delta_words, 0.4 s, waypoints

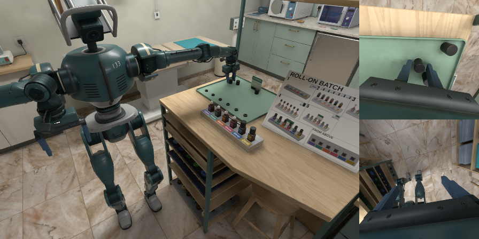R -380 454 490, 0 100 0, -86 0 -51, 110. L 337 655 1326, 12 99 4, 93 -13 36, 38. Base. Camera 685, -2 60 80, 100 4 0

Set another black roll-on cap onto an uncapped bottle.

R right 0 L near 1 close 38 B500500500
